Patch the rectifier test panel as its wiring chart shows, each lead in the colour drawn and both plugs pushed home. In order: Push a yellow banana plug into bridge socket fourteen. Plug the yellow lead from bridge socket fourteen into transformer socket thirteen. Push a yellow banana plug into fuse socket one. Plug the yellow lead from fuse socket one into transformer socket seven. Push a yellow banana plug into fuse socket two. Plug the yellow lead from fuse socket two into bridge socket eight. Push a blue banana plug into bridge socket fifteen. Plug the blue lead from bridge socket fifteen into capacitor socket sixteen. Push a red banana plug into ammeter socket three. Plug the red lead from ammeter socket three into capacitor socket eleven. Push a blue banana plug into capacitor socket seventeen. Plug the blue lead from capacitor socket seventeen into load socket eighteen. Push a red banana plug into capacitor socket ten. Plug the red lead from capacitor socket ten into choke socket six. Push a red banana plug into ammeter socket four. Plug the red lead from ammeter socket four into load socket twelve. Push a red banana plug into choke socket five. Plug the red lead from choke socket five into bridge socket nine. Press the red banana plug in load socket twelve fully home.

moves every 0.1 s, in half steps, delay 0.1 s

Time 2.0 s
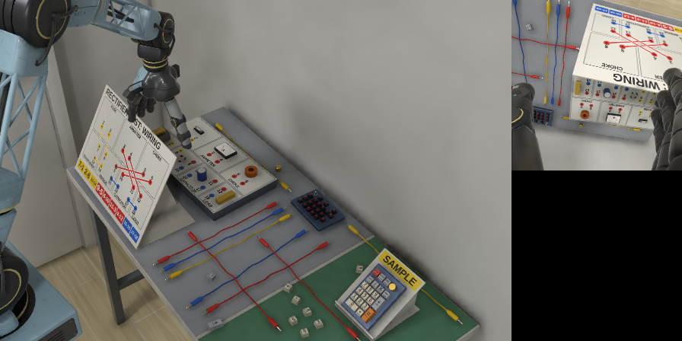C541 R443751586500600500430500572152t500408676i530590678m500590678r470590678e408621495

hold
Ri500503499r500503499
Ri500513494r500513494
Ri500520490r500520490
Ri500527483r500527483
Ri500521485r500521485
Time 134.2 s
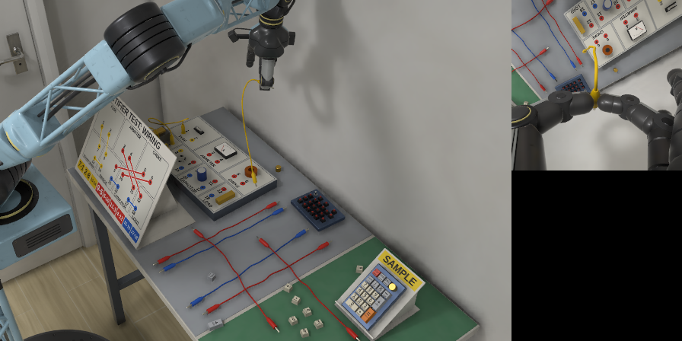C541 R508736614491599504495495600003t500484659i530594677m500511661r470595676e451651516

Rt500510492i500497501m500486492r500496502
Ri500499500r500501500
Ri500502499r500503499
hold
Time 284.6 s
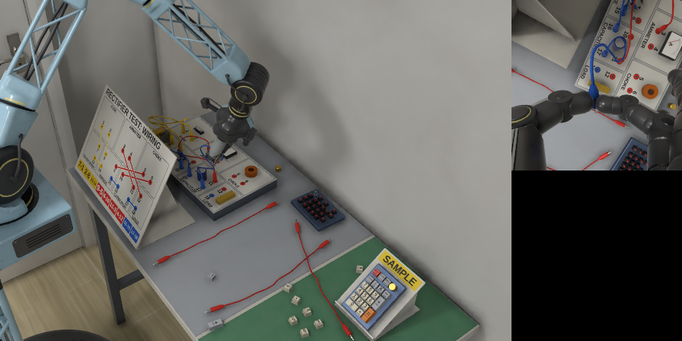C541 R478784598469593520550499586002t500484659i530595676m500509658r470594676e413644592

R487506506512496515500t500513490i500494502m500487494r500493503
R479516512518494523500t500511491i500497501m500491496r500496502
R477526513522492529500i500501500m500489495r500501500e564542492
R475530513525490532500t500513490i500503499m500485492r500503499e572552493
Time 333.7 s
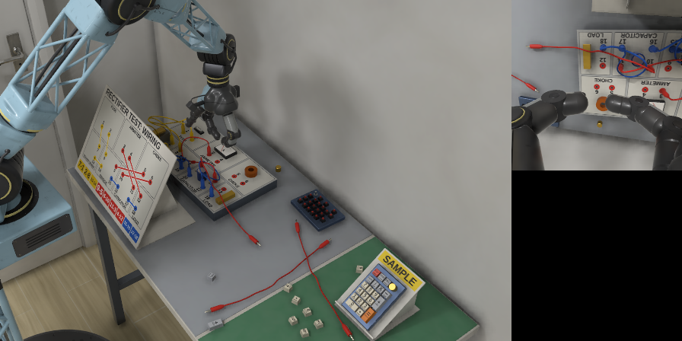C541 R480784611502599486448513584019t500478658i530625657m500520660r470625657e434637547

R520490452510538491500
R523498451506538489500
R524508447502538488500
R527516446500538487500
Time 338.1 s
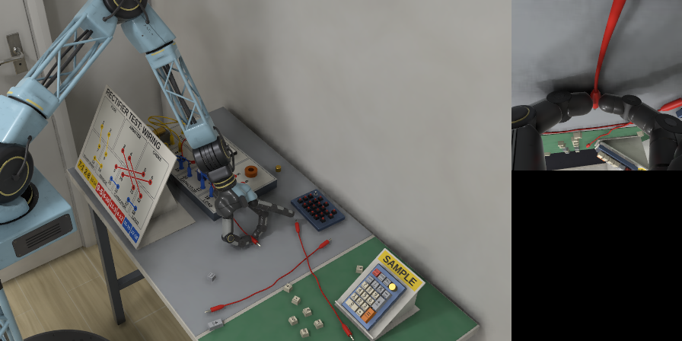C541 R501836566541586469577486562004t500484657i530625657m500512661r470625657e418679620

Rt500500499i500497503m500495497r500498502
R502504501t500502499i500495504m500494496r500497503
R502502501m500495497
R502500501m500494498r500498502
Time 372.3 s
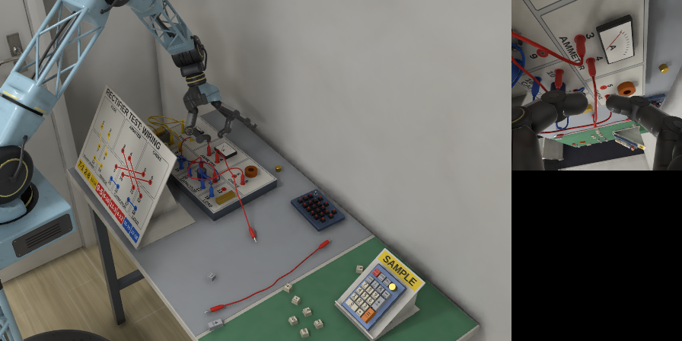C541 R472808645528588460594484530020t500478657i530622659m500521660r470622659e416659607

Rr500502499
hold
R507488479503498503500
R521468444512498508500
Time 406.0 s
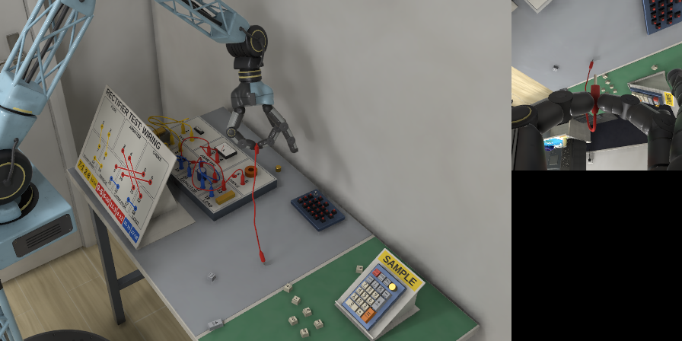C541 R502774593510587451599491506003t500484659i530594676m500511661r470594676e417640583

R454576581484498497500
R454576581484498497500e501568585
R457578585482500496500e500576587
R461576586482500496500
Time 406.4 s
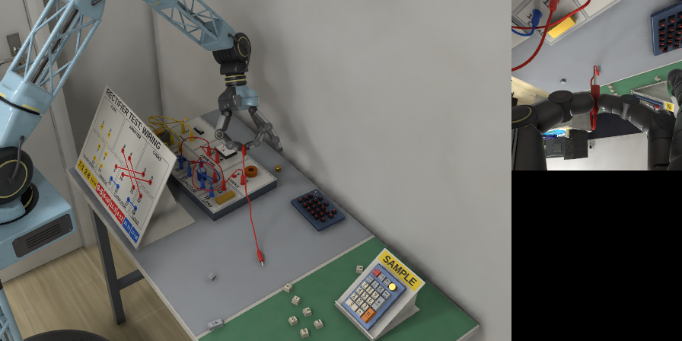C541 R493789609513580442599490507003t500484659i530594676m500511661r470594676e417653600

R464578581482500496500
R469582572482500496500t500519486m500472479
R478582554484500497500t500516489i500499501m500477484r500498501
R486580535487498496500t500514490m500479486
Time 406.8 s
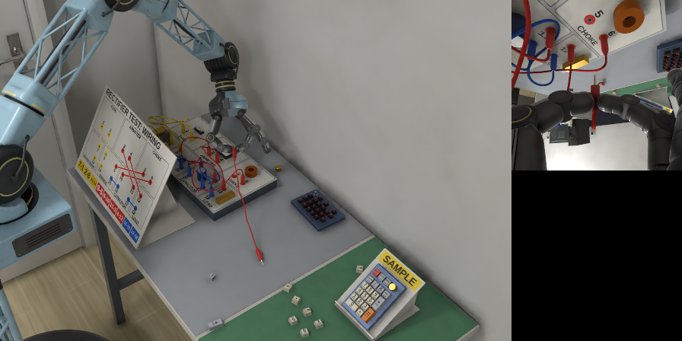C541 R487805624514572432599488508003t500484659i530594677m500511661r470594676e416672617

R492572516492498497500t500513491i500498501m500480487
R496562505t500512493m500482489
R499538502500500500500
R500514500t500511494i500501499m500483490r500501500
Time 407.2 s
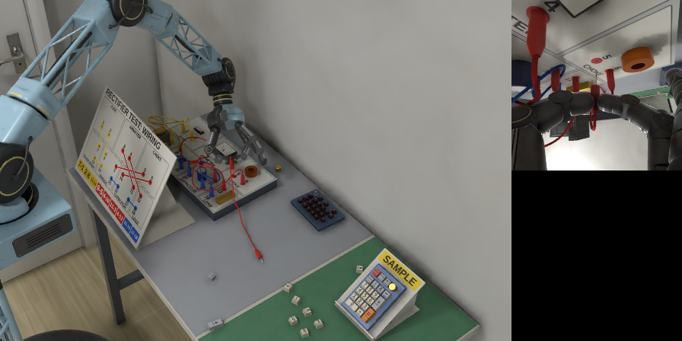C541 R486818626515569429599488509003t500484659i530592678m500511661r470593677e417684623

hold
Ri500502499r500501499
hold
hold
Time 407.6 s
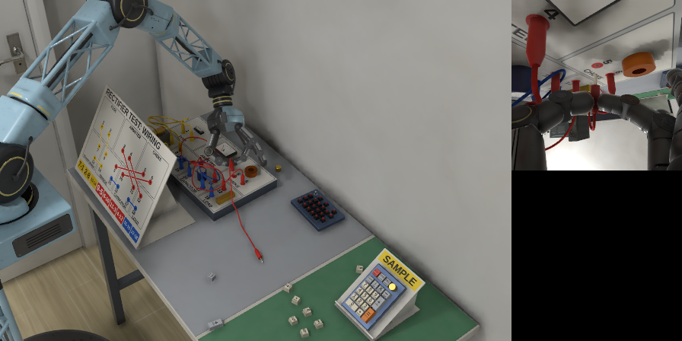C541 R486818626515569429599487509003t500484659i530594676m500511661r470593677e417684623

R503506503497500501500
R504514506493500502500
R504516506
R503512503
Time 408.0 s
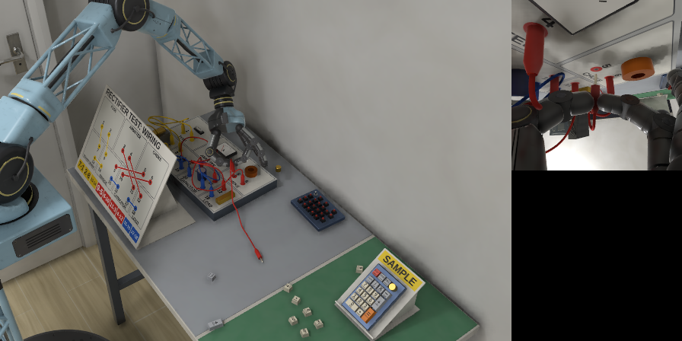C541 R486820627515567427599489510003t500484659i530594676m500511661r470594676e418688624

R502508501
R501510498
R500508500498502499500
Rt500512492m500482488r500501500
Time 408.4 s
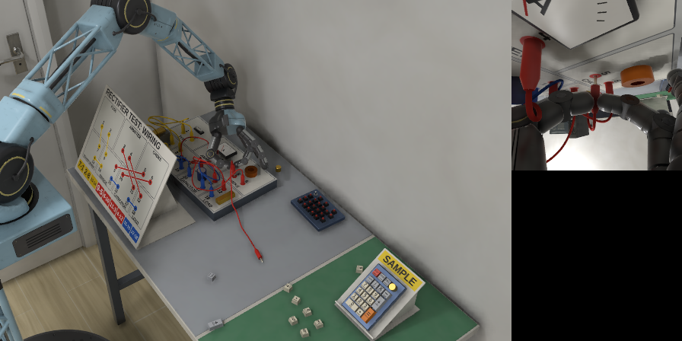C541 R487821627515567427599489509003t500484659i530594676m500511661r470594676e418690625

R500500500500500500500t500511493m500483489
hold
Rt500512492m500482488
R502502501506500500500t500511493m500483489
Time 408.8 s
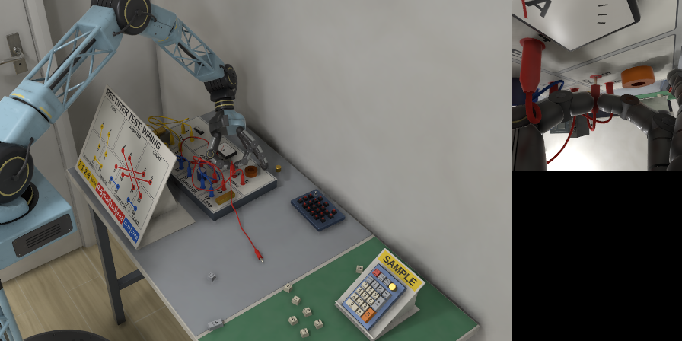C541 R487821627515567427599489509003t500484659i530594676m500511661r470595676e418690625

R504504499517498499500
R507506498527496501500t500512492m500482488
R505508497534496501500t500514491m500479486
R503510497538496500500t500516490m500476483
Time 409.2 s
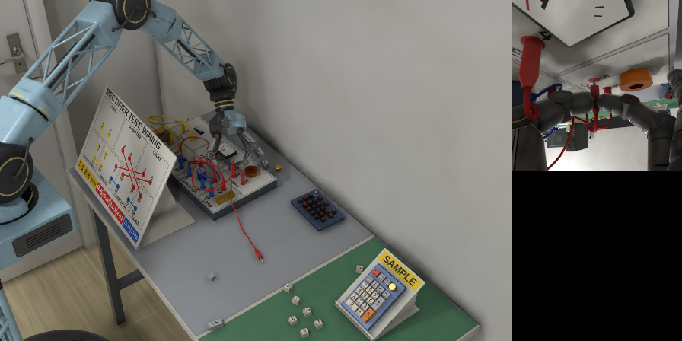C541 R487823627516577438599488510003t500485659i530594676m500511662r470595676e420681620

R501508498540496499500t500517489m500473481
R501510498534496499500t500519488m500470478
R500516500523496499500t500521486m500468475
R500520500513498500500
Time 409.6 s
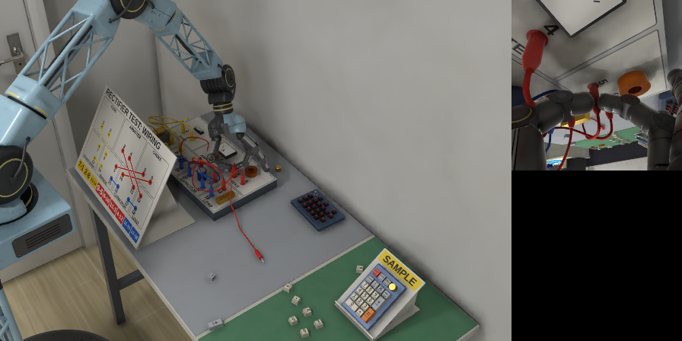C541 R487824627518588457598485510003t500485659i530594676m500511662r470595676e421671613

R500520500
R500522500
hold
hold
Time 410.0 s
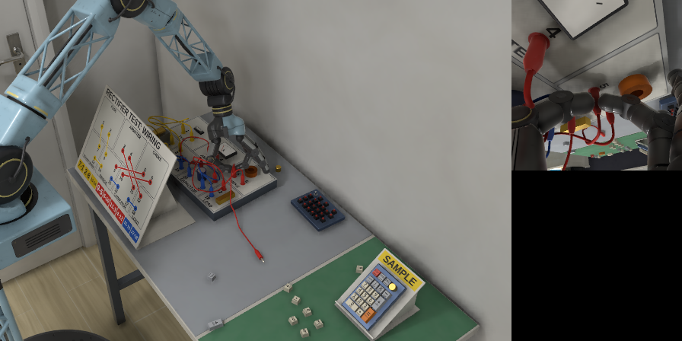C541 R487825627518589459598485509003t500485658i530594676m500512662r470595676e421670612

hold
hold
R503512499t500520487i500501500
R503510499t500516491i500506497m500474482r500508496e510504495
R503508499t500505496i500517491m500491492r500520489e510502495
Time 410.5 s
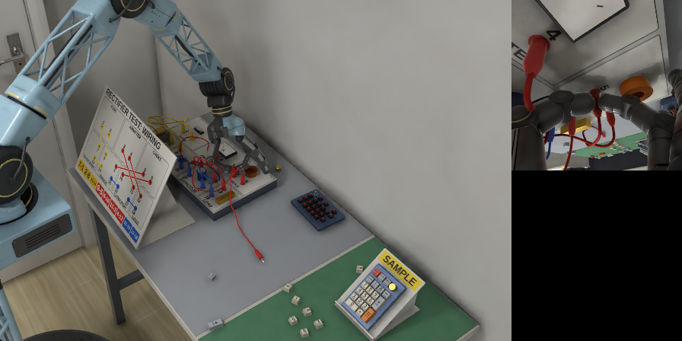C541 R487825627518590459598485509003t500485658i530595676m500512662r470595676e422670612

R503506499t500501500i500522486m500499498r500520488e508502496
Rt500497500i500520486m500504498r500516489e502502501
R501500498t500499501i500515489m500502499r500513490
R500484500t500495500m500506499
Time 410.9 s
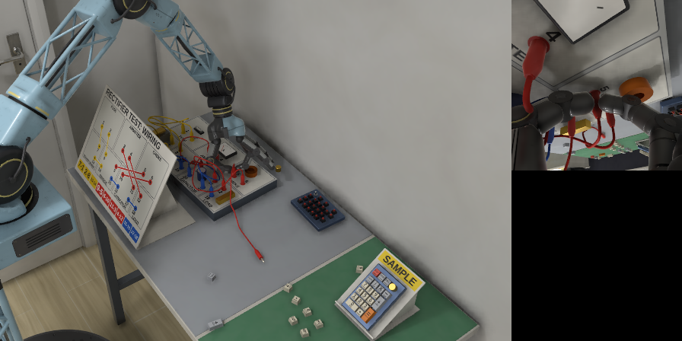C541 R487826627518590459598485509006t500484658i530618662m500513660r470617663e423670611

R499466502t500492500m500507500
R499452504t500493500i500501499m500505500
R496444505t500497500
R497434508
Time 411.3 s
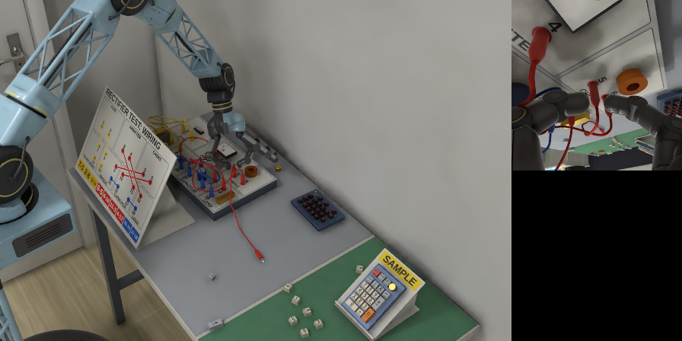C541 R487817628518590459598485509019t500477658i530624657m500520660r470625657e420665609

R496430507
R499452504
R499480502
R500500500499500502500
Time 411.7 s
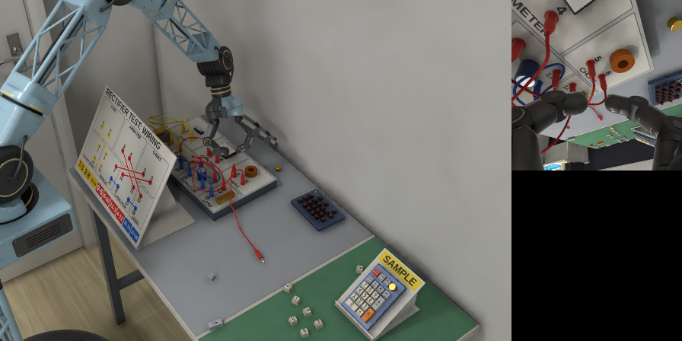C541 R486808628518590460598484509019t500477658i530625657m500520660r470625657e417659606

hold
hold
R508480463496494499500
R517460425495490496500
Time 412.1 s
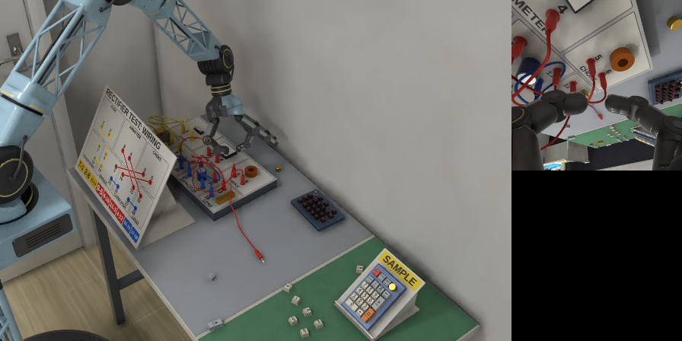C541 R486808628517590459598485510019t500478658i530625657m500520660r470625657e417658605

R523448400493488496500
R522454398492486497500
R523466400492486497500
R524474396492488497500e494466460
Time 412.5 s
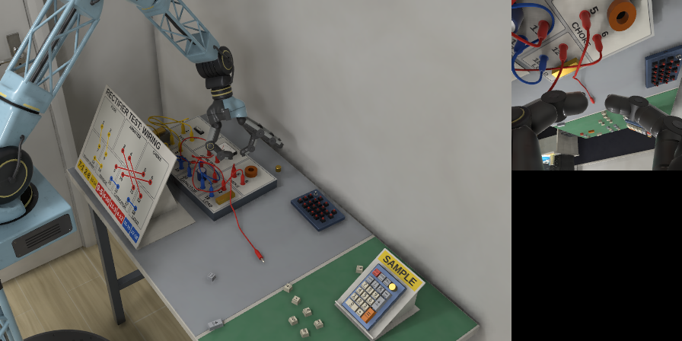C541 R491799609523587457597484520019t500478658i530625657m500520660r470624657e414647596

R523484394491488497500e500476468
R525496394491488497500e504484476
R524508396491488497500e507492485
R522518396492490497500
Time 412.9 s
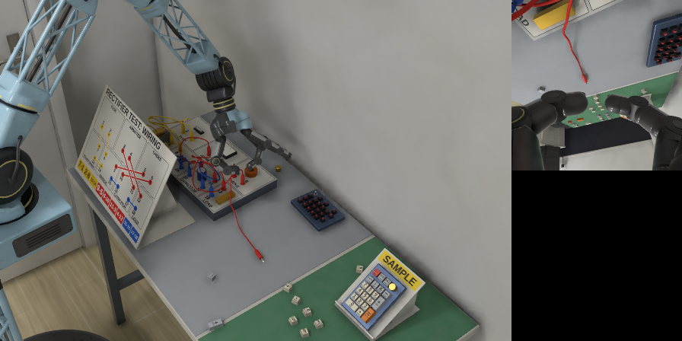C541 R496796588529584455594483529019t500478658i530625657m500520660r470624657e415643590

R524530398492490497500
R522538404492490497500
R519554413491490497500
R517568425493490496500
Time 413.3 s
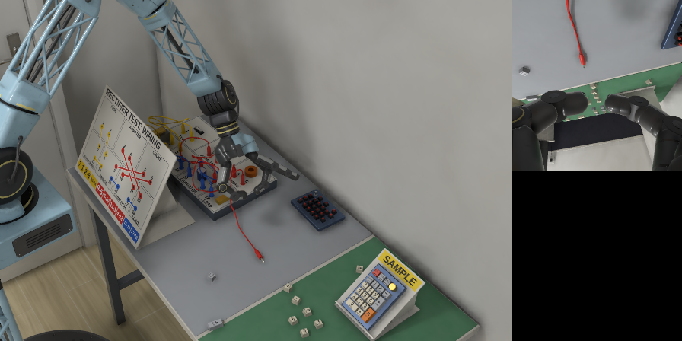C541 R501802568533582453592484536019t500478658i530625657m500520660r470624657e419648592

R514582439492490497500
R511586453492490497500
R507582466
R503574478497496497500e507588566
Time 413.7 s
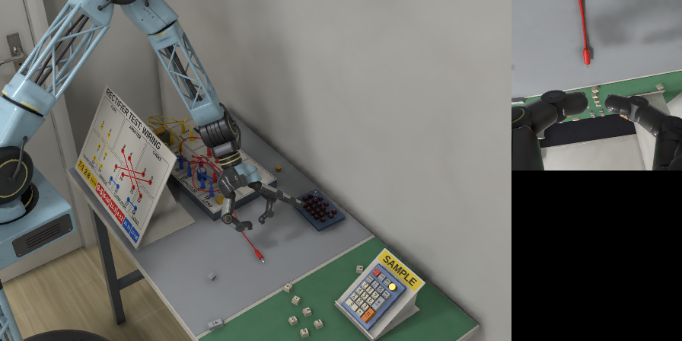C541 R504818556537579451589485543019t500478658i530625657m500520660r470624657e423665606

R502564488
R501556496
R501534503500498500500
hold
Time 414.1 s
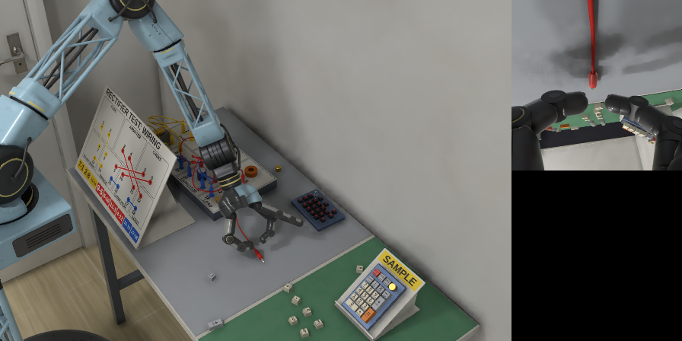C541 R504830554539578451588484544019t500478658i530625657m500520660r470624657e425677614

hold
hold
hold
R502512494489502494500
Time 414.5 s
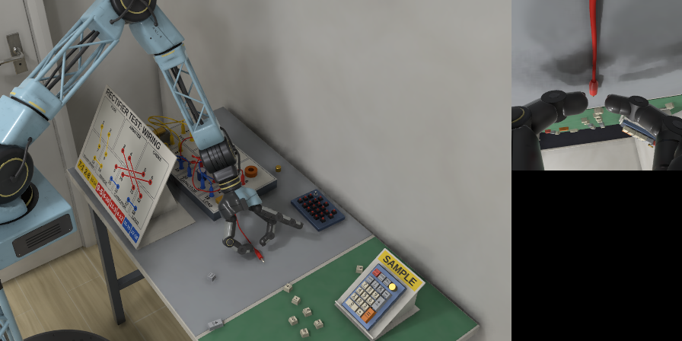C541 R504831554539578451588484545019t500478658i530625657m500520660r470624657e425677614

R505522491480504489500
R504530495482504492500
R503524499489502494500
R500514494
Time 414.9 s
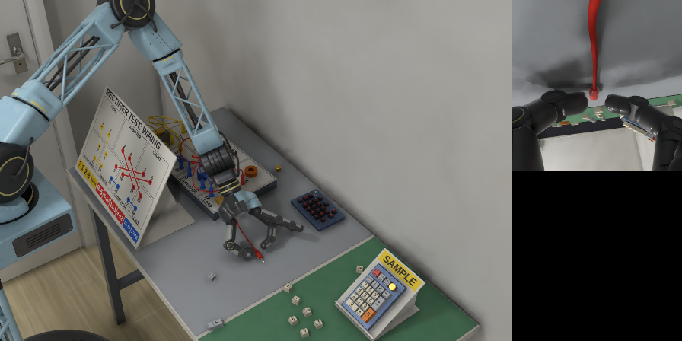C541 R505835553541571443588484544019t500478658i530625657m500520660r470624657e422688622

hold
Rt500503501m500497500
Rt500504501m500495500
Rt500504502
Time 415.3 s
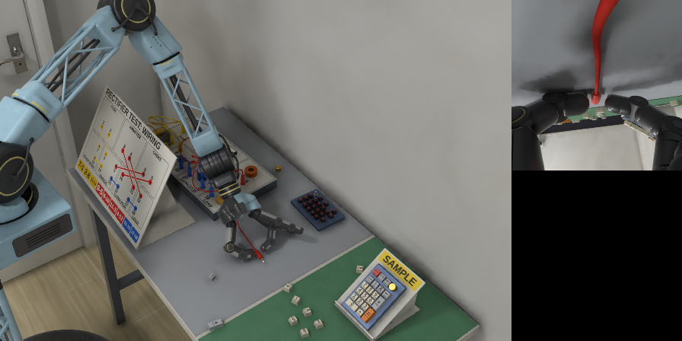C541 R505835552541570442588485544014t500480656i530625657m500518660r470624657e422689622

Rm500495500
Rt500503501m500495500
Rt500503501m500495500
Rt500503501m500495500
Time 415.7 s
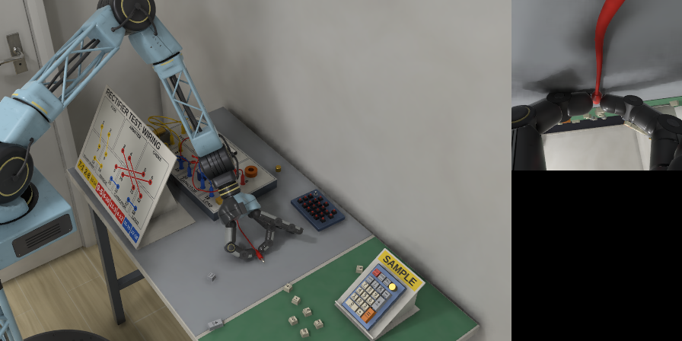C541 R505835552541570442588485544005t500484657i530625657m500512660r470624657e422689622

Rt500501499i500499501m500495497
Rt500508495i500494505m500483489r500497503
Rt500515490i500493506m500474480r500493506
Rt500517489i500492506m500471478r500491507
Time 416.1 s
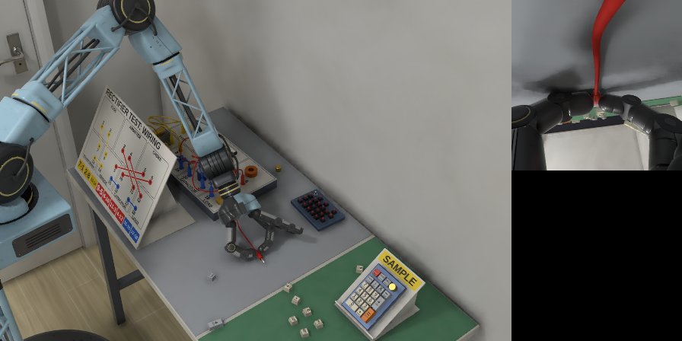C541 R505835552542570442588484544004t500484657i530620661m500512660r470622660e422689622

R503504503t500518489i500492506m500470478r500492506
R501502503i500492506r500492506
R502502501i500492506m500470477r500492505
R500498500i500492505r500492505
